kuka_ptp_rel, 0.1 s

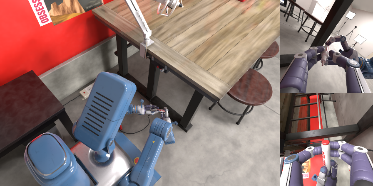R joints 125 -18 108 146 -82 21, 618 32 318, 65 76 -3, -8 3 -100, 10, tips 0 -15 128, 12 12 129, -12 13 130. L joints 131 -2 126 138 -83 -57, 569 61 325, 73 -68 -8, -56 -66 50, 10, tips 0 14 145, 12 -13 147, -12 -13 147. Torso joints 15. Camera -26 -311 1491, 43 40 -81, 71 -70 3

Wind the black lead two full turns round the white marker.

R: GRIP(0.0)
L: GRIP(31.2)
L: SET_thumb({thumb_x 0.0, thumb_y 7.4, thumb_z -0.5})
L: SET_index({index_x 0.0, index_y -7.9, index_z -0.4})
L: SET_middle({middle_x 0.0, middle_y -7.9, middle_z -0.4})
